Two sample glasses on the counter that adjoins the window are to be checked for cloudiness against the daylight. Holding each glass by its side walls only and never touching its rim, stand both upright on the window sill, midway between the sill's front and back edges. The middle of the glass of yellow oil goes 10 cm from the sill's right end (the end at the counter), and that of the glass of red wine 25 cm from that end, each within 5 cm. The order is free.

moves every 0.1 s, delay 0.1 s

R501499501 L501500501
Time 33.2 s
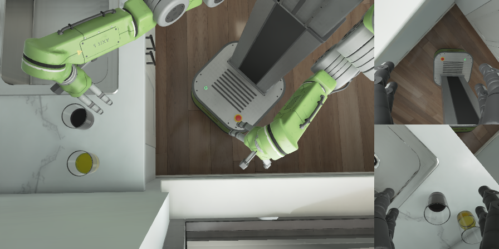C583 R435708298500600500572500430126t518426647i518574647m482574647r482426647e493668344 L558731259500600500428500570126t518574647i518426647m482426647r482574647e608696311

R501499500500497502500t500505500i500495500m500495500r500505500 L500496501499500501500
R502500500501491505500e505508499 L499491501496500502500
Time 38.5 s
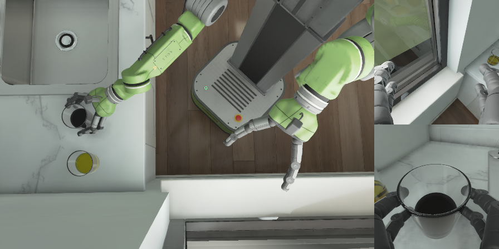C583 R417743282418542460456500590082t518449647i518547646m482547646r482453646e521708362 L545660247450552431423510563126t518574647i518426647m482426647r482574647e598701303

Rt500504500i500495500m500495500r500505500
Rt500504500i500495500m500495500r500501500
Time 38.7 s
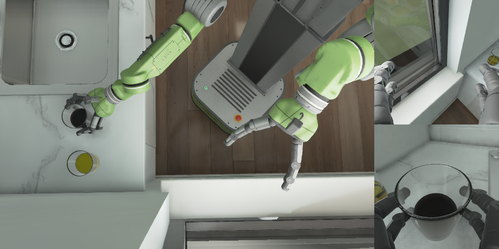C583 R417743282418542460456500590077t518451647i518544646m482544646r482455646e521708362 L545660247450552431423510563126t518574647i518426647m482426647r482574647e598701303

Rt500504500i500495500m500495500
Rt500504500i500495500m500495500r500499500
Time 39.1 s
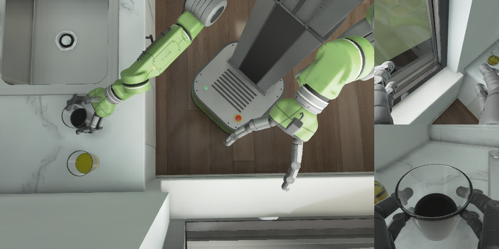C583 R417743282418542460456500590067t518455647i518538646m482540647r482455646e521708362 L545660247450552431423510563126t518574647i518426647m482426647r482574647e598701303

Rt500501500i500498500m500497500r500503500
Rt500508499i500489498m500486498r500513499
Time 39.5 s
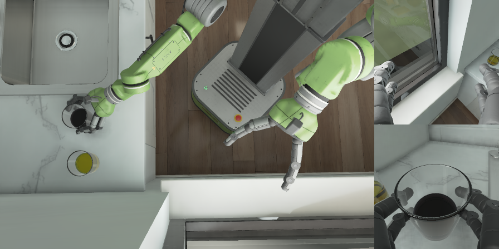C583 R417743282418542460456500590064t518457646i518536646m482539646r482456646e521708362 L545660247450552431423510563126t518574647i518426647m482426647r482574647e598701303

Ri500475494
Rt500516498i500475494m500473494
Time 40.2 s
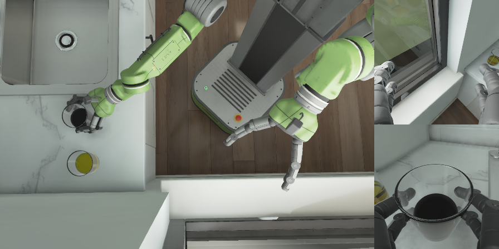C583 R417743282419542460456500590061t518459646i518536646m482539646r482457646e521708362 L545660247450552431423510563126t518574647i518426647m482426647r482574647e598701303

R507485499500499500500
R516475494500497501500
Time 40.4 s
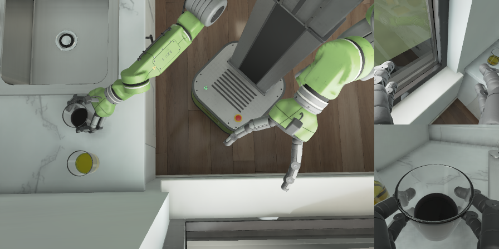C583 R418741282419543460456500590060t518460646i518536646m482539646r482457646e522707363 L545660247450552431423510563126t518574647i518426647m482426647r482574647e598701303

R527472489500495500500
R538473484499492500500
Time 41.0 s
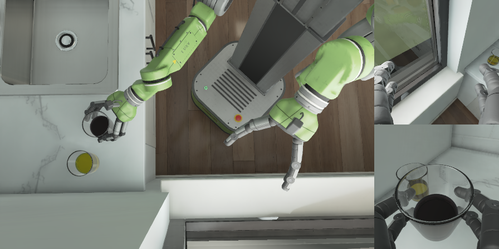C583 R443727270427542446441500581060t518459646i518536646m482539646r482457646e530703369 L545660247450552431423510563126t518574647i518426647m482426647r482574647e598701303

R551488479500489500500e508502509
R551489479500488500500
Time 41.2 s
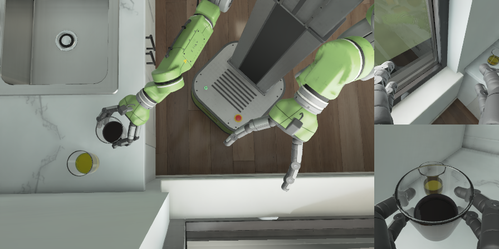C583 R454725266431542441435500576060t518459646i518536646m482539646r482457646e531703372 L545660247450552431423510563126t518574647i518426647m482426647r482574647e598701303

R552491479500488500500
R552491478499488500500
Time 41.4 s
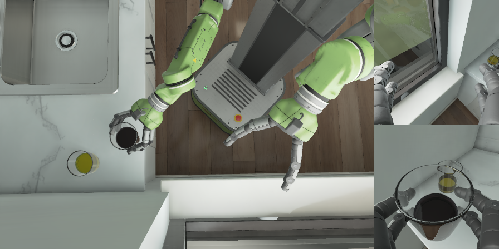C583 R465723261436542436429499570060t518459646i518536646m482539646r482457646e532703373 L545660247450552431423510563126t518574647i518426647m482426647r482574647e598701303

R552493479499488500500
R552494479500487500500
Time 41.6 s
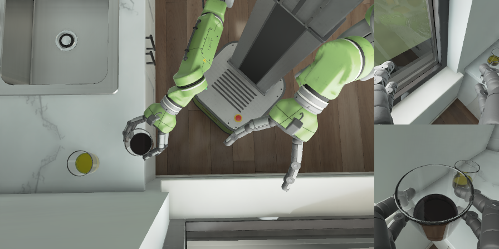C583 R476722256442542430423500564060t518459646i518536646m482539646r482457646e533703374 L545660247450552431423510563126t518574647i518426647m482426647r482574647e598701303

R552496478500487499500
R552496478500488499500
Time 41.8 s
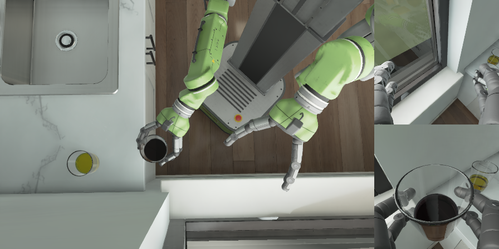C583 R487721251448542425418500557060t518459646i518536646m482539646r482457646e533703373 L545660247450552431423510563126t518574647i518426647m482426647r482574647e598701303

R552497478500488500500
R552498478500487500500
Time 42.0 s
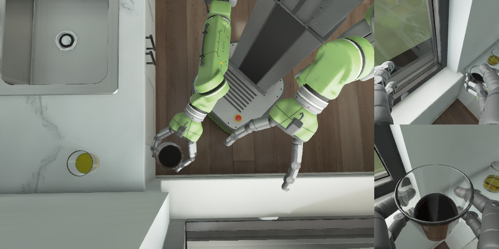C583 R498721246455542422413500550060t518459646i518536646m482539646r482457646e533703372 L545660247450552431423510563126t518574647i518426647m482426647r482574647e598701303

R552500478500487500500
R551500478499488500500
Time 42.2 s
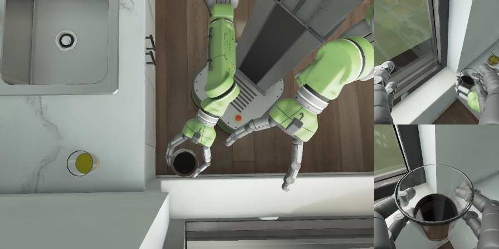C583 R509721241462542418409499542060t518459646i518536646m482539646r482457646e533703369 L545660247450552431423510563126t518574647i518426647m482426647r482574647e598701303

R551502477499489500500
R551503476500489499500
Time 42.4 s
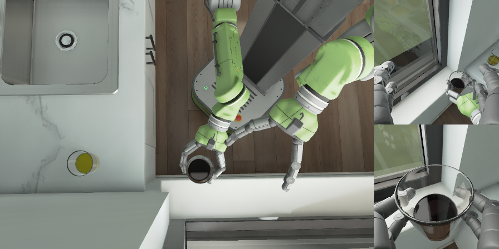C583 R520722236468542415406499535060t518459646i518536646m482539646r482457646e534704366 L545660247450552430423510563126t518574647i518426647m482426647r482574647e598701303

R550506475500489499500
R548509474500490500500
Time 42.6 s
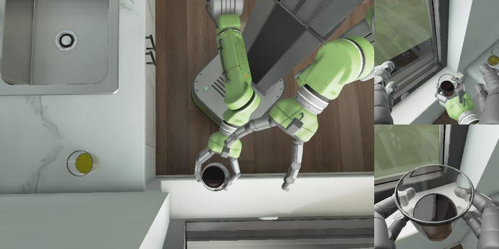C583 R531723231475542413404500528060t518459646i518536646m482539646r482457646e535704361 L545660247450552430423510563126t518574647i518426647m482426647r482574647e598701303

R545514474500491500500
R537517476500492500500
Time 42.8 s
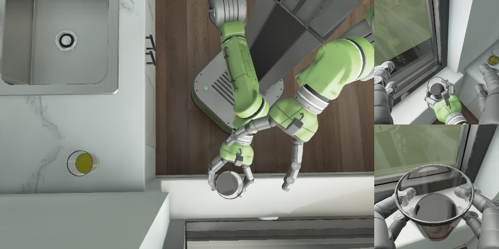C583 R540726225480542412402499522060t518459646i518536646m482539646r482457646e537705356 L545660247450552430423510563126t518574647i518426647m482426647r482574647e598701303

R527519480500494499500
R516517486499496499500
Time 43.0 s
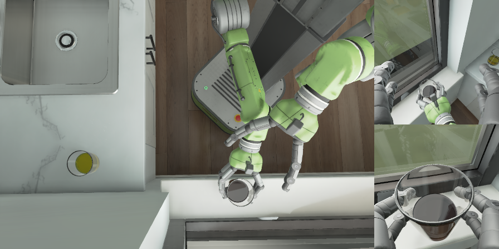C583 R547731220484543411402500518060t518459646i518536646m482539646r482457646e539705351 L545660247450552431423510563126t518574647i518426647m482426647r482574647e598701303

R508514492
R502508497500499500500
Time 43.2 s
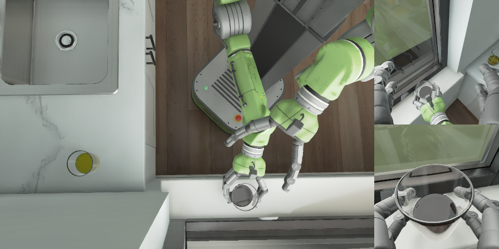C583 R549734218485542411401500516060t518459646i518536646m482539646r482457646e540706349 L545660247450552431423510563126t518574647i518426647m482426647r482574647e598701303

hold
hold
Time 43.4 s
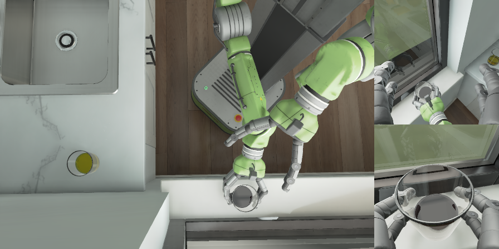C583 R549735217486542411401500516060t518459646i518536646m482539646r482457646e540706349 L545660247450552431423510563126t518574647i518426647m482426647r482574647e598701303

hold
hold
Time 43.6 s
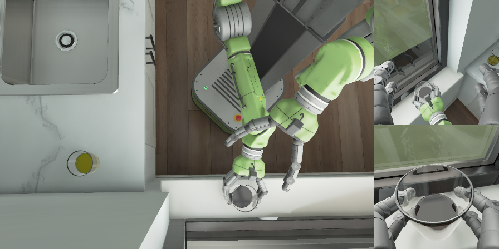C583 R549735217486542411401500516060t518459646i518536646m482539646r482457646e540706349 L545660247450552431423510563126t518574647i518426647m482426647r482574647e598701303

hold
R500498502
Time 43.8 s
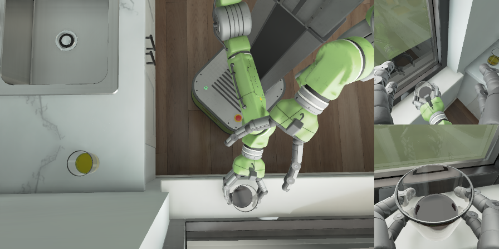C583 R549735217486542411401500516060t518459646i518536646m482539646r482457646e540706349 L545660247450552431423510563126t518574647i518426647m482426647r482574647e598701303

hold
hold
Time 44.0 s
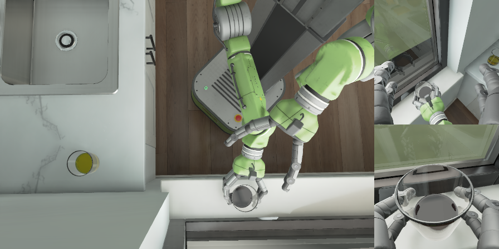C583 R548735217486542411401500516060t518459646i518536646m482539646r482457646e540706349 L545660247450552431423510563126t518574647i518426647m482426647r482574647e598701303

hold
R499500502
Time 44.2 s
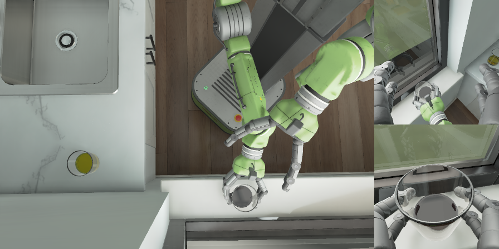C583 R548735217486542411401500516060t518459646i518536646m482539646r482457646e540706349 L545660247450552431423510563126t518574647i518426647m482426647r482574647e598701303

R499503502
R499505502
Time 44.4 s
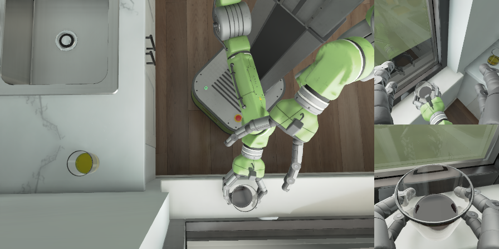C583 R548736218486542411401500516060t518459646i518536646m482539646r482457646e540707349 L545660247450552431423510563126t518574647i518426647m482426647r482574647e598701303

R500504501
R500504501
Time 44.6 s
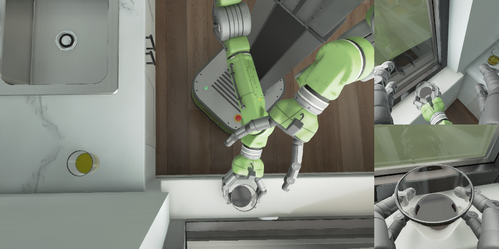C583 R548737217486542411401500516060t518459646i518536646m482539646r482457646e540707349 L545660247450552431423510563126t518574647i518426647m482426647r482574647e598701303

R501504502
R500504502
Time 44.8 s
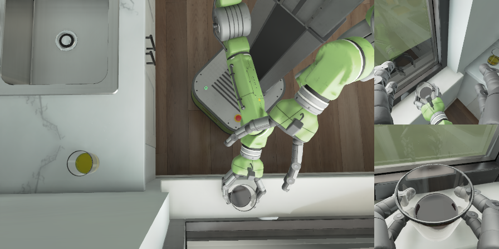C583 R548739217486542411401500516060t518459646i518536646m482539646r482457646e540707349 L545660247450552431423510563126t518574647i518426647m482426647r482574647e598701303

R500503502
R500505502
